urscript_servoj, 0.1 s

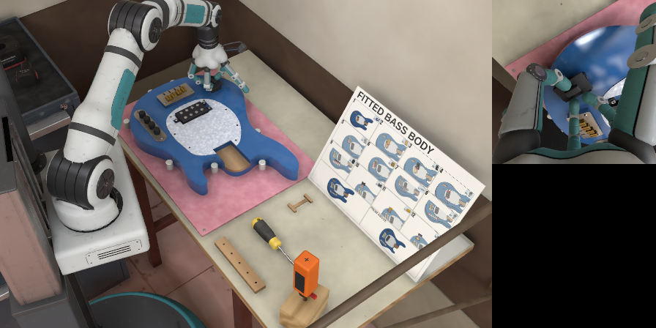R joints -49 52 73 0 55 -157, 492 500 59, 0 0 -100, -90 -44 0, 26, tips 0 -21 133, 113 -37 129, 12 17 133, -12 17 133, -113 -36 129. Torso joints 665. Base. Camera 119 -972 1354, 21 64 -74, 94 -33 -2
servoj([-0.8570, 0.9089, 1.2669, -0.0024, 0.9607, -2.7386])
rq_move(213)
set_thumb([0.000, -0.021, 0.133])
set_index([0.113, -0.037, 0.129])
set_middle([0.012, 0.017, 0.133])
set_ring([-0.012, 0.017, 0.133])
set_little([-0.113, -0.036, 0.129])
set_torso([0.665])
set_base([0.000, 0.000, 0.0000])

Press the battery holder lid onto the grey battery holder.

rq_move(226)
set_thumb([0.000, -0.016, 0.133])
set_index([0.112, -0.036, 0.130])
set_middle([0.009, 0.013, 0.133])
set_ring([-0.009, 0.012, 0.133])
